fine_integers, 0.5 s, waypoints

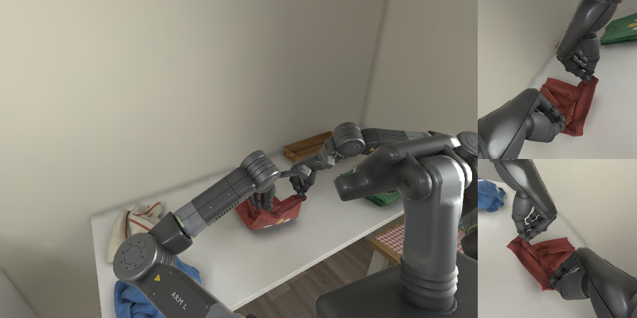R 530 -71 147, -4 5 -100, 80 60 0, 0, tips 13 45 123, 22 48 125, 3 55 126, -13 47 122, -28 49 109. L 511 51 147, -3 -6 -100, -93 36 0, 0, tips 15 -42 124, 22 -50 125, 5 -51 125, -12 -47 121, -28 -49 109. Base. Camera -39 315 675, 81 -27 -51, -34 -94 -5
53048,-7055,14666,-13721,-27549,-458,0,1341,4500,12326,2162,4776,12483,349,5470,12584,-1262,4708,12193,-2797,4911,10937,51139,5128,14656,17512,-25402,512,0,1452,-4161,12402,2156,-4950,12541,453,-5086,12515,-1229,-4712,12116,-2799,-4935,10930,0,0,0

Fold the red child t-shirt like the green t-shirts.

53416,-7032,14491,-13718,-27532,-443,0,1998,7729,10433,1828,2871,11447,519,4255,12010,-1259,4747,12186,-2787,4907,10937,51517,5181,14426,17498,-25369,476,0,1987,-7602,10472,1855,-2892,11510,495,-4037,11979,-1229,-4706,12116,-2789,-4932,10930,7942,1079,-7
